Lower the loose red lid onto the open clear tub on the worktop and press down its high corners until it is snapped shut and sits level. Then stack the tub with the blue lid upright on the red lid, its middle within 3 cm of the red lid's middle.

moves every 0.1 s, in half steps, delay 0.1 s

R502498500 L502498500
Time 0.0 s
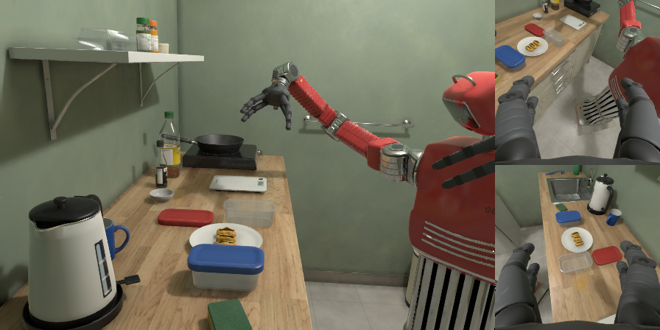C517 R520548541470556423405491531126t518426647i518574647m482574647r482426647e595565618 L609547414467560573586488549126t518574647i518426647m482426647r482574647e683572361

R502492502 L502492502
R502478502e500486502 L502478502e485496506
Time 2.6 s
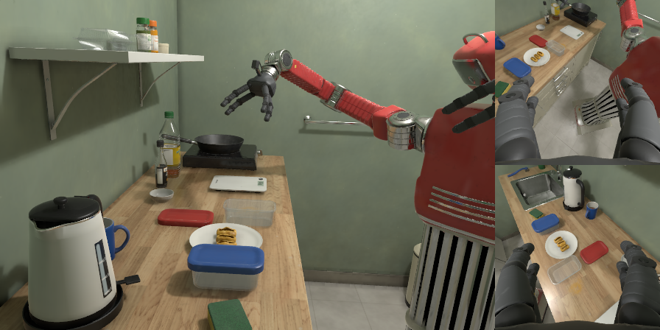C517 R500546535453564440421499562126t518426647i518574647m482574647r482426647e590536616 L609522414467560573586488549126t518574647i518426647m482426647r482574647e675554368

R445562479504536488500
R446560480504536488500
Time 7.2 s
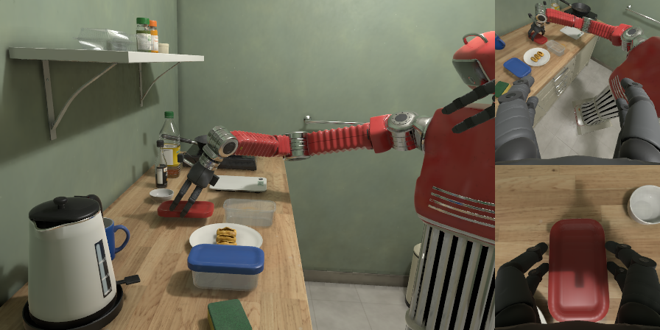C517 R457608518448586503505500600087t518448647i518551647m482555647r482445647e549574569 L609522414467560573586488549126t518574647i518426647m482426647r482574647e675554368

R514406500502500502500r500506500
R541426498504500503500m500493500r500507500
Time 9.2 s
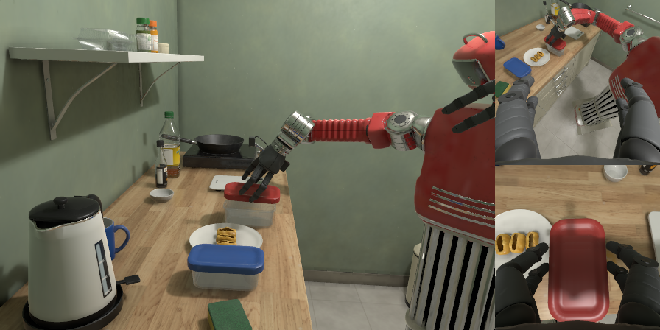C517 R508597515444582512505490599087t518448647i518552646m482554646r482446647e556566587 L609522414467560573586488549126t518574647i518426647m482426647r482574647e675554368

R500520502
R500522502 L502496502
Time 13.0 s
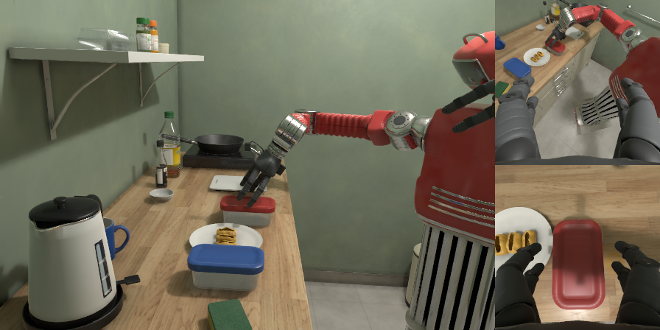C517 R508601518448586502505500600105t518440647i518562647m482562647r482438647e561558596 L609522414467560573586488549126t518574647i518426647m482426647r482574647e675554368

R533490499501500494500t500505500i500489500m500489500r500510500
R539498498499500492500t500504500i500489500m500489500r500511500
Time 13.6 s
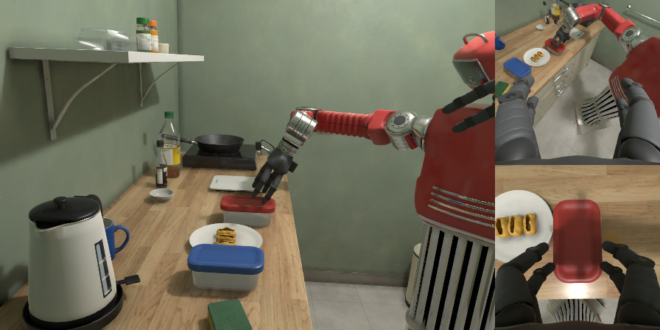C517 R517602518453588502505501600076t518451647i518543647m482542647r482457647e562556597 L609522414467560573586488549126t518574647i518426647m482426647r482574647e675554368

R502516500t500508500i500496500m500496500r500504500
R502518500t500498500i500497500
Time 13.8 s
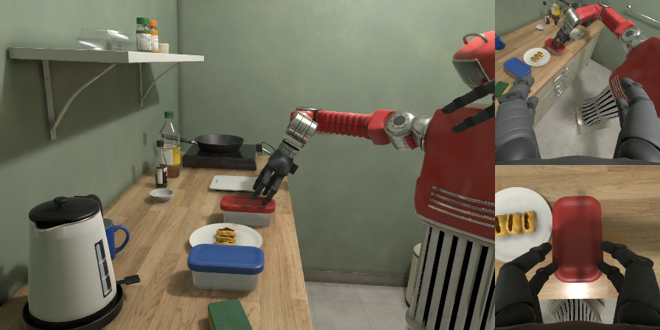C517 R517604518453588502505500600069t518456647i518541647m482540647r482459647e562556597 L609522414467560573586488549126t518574647i518426647m482426647r482574647e675554368

R502518500t500502500i500490499m500490499r500510499
R502520500t500507499i500484498m500484498r500517498
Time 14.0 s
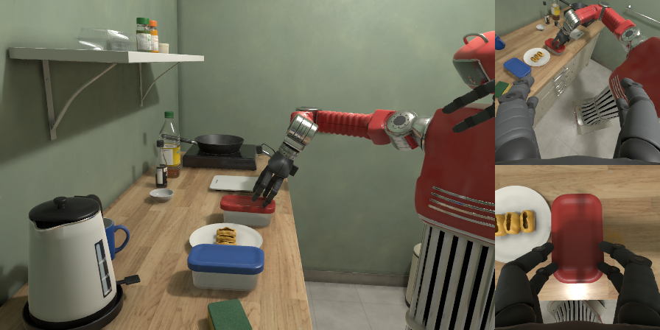C517 R518604518453588502505501600068t518455647i518539647m482541646r482459647e562556597 L609522414467560573586488549126t518574647i518426647m482426647r482574647e675554368

R500524500t500512499i500481497m500479497r500521497
R500522500500500498500t500511498
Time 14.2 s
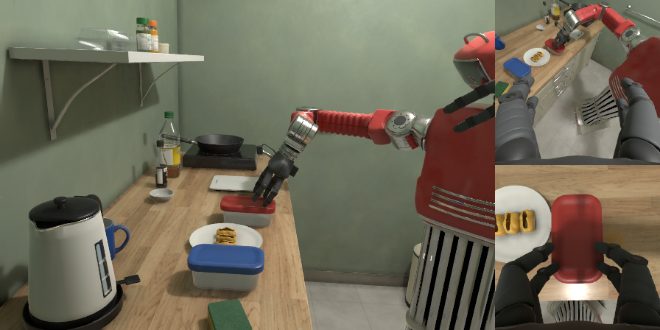C517 R518605518453588503505499600048t518463646i518527645m482537644r482470645e562557597 L609522414467560573586488549126t518574647i518426647m482426647r482574647e675554368

R501516496t500498500i500512501m500503502r500491501
R499502496t500495501m500509504
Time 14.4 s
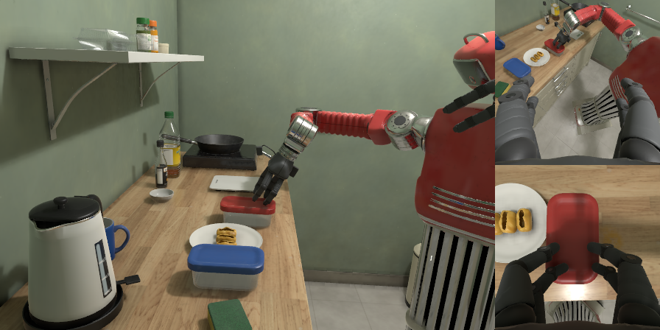C517 R518605518453588504505499600041t518467646i518524645m482528643r482476645e562557596 L609522414467560573586488549126t518574647i518426647m482426647r482574647e675554368

R499490496i500515502m500513505
R496480501m500513504r500492501
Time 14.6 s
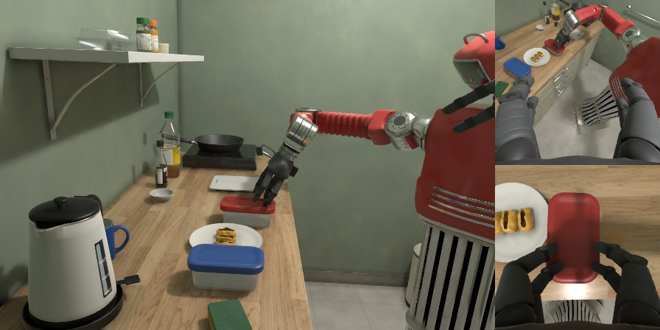C517 R518604518454589503505499600059t518461647i518537646m482536646r482464646e562557596 L609522414467560573586488549126t518574647i518426647m482426647r482574647e675554368

R490472502m500510502
R469474501m500502500r500499500
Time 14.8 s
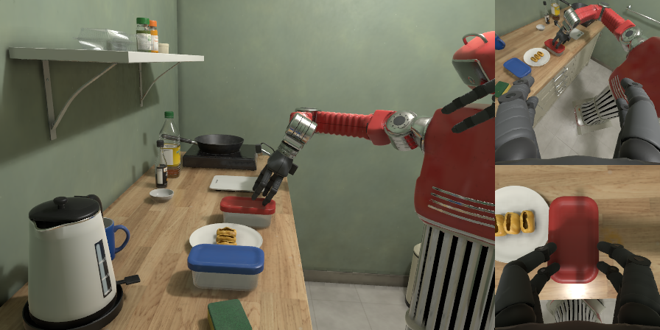C517 R517602518454589502505500600061t518461647i518538647m482543648r482461647e562557596 L609522414467560573586488549126t518574647i518426647m482426647r482574647e675554368

R445482502m500497499
R424492504m500495499
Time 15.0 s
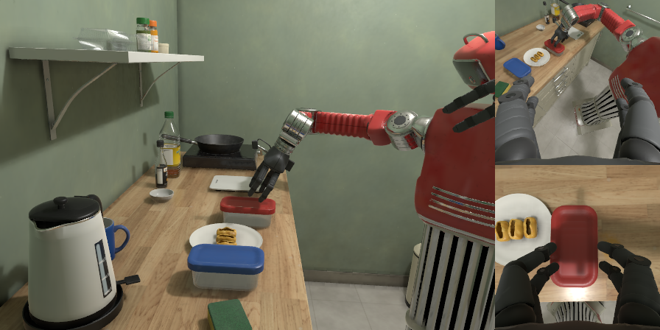C517 R511600518454589502505500600061t518461647i518538647m482542648r482461647e561558595 L609522414467560573586488549126t518574647i518426647m482426647r482574647e675554368

R414496507m500497499
R422502506
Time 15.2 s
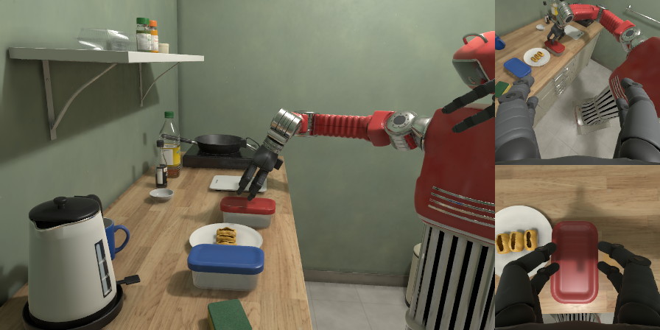C517 R501600519454589502505500600061t518461647i518538647m482540647r482461647e559561592 L609522414467560573586488549126t518574647i518426647m482426647r482574647e675554368

R437506504
R461516502
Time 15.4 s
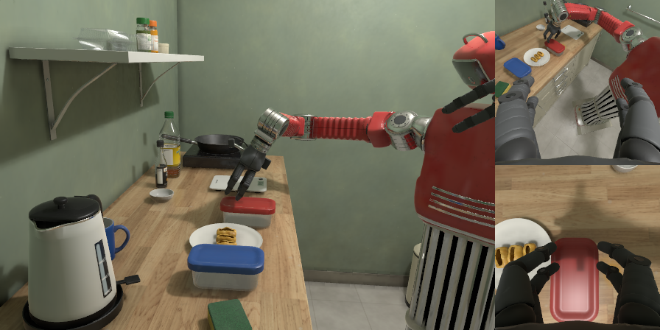C517 R494601519454589502505500600061t518461647i518538647m482539647r482461647e558564590 L609522414467560573586488549126t518574647i518426647m482426647r482574647e675554368

R484522502
R496524501
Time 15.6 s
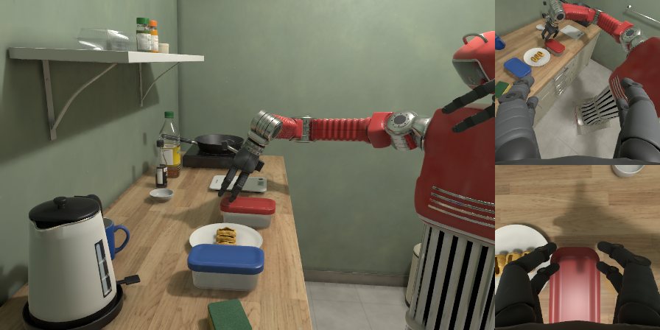C517 R492604519454589502505500600061t518461647i518538647m482539647r482461647e557565589 L609522414467560573586488549126t518574647i518426647m482426647r482574647e675554368

R500518502
R502520500
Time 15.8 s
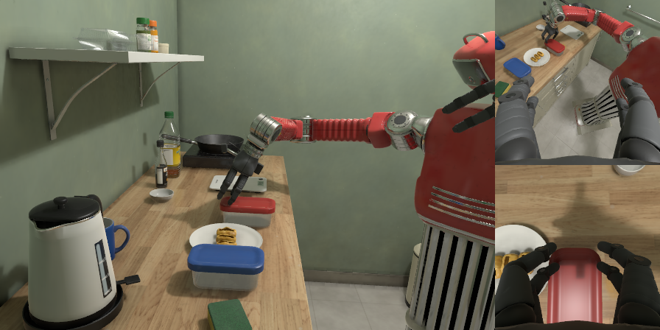C517 R492604519453588503505500600061t518461647i518538647m482539646r482461646e557565589 L609522414467560573586488549126t518574647i518426647m482426647r482574647e675553368

R500522498m500499501
hold
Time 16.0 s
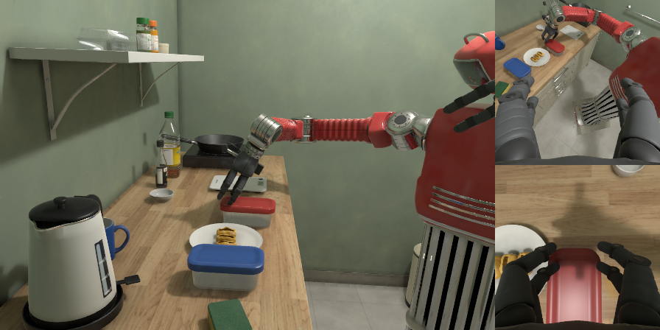C517 R491605519453588503505499600061t518461647i518538647m482539645r482462646e557565589 L609522414467560573586488549126t518574647i518426647m482426647r482574647e675554368

R502518498
R502506500
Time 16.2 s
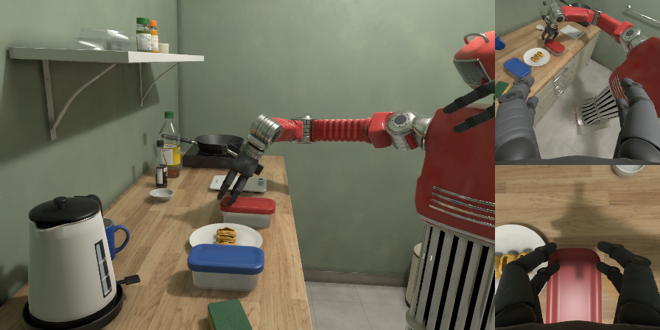C517 R492605519453588504505499600061t518461647i518538647m482539645r482462646e557565589 L609522414467560573586488549126t518574647i518426647m482426647r482574647e675554368

R502492500m500500503
R502478500r500499501
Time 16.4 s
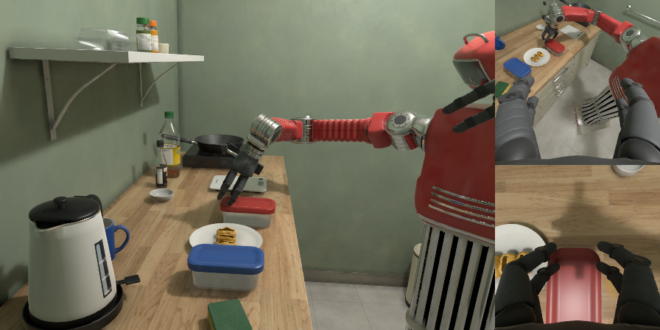C517 R492604519454589503505499600061t518461647i518538647m482539646r482462646e557565589 L609522414467560573586488549126t518574647i518426647m482426647r482574647e675554368

R500468500r500499500
R502474500m500500499
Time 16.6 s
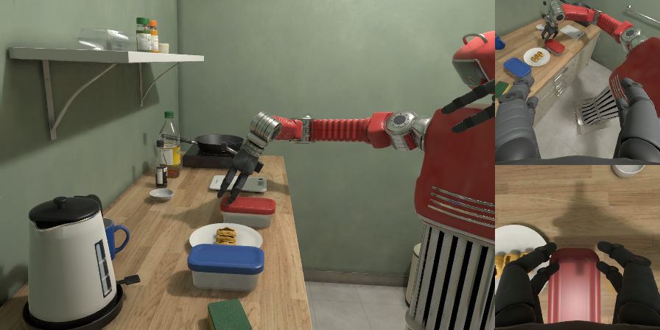C517 R491601519454589503505500600061t518461647i518538647m482539648r482461647e557565589 L609522414467560573586488549126t518574647i518426647m482426647r482574647e675554368

hold
Rm500500499
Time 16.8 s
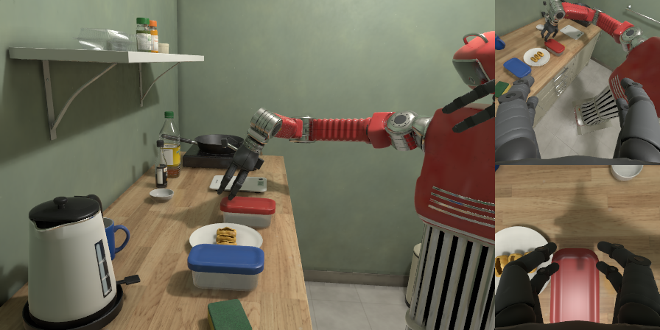C517 R492600519454589502505500600061t518461647i518538647m482539647r482461646e557565589 L609522414467560573586488549126t518574647i518426647m482426647r482574647e675554368

hold
R502494498t500498500i500502500m500502500r500499500
R502480486t500495500i500506500m500505500r500495500
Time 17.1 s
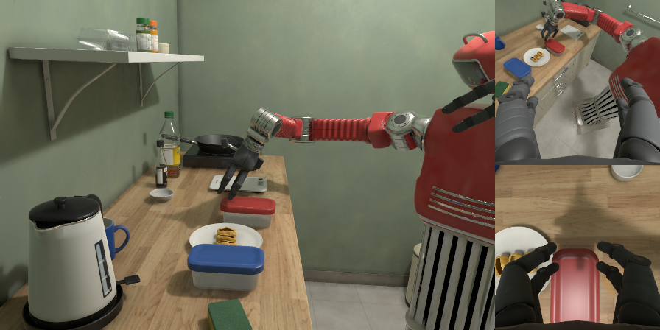C517 R492600519454589502505500600061t518461647i518538647m482539647r482461646e557565589 L609522414467560573586488549126t518574647i518426647m482426647r482574647e675554368

R501466466t500492500i500509500m500508500r500492500
R501466439t500490500i500511500m500511500r500489500
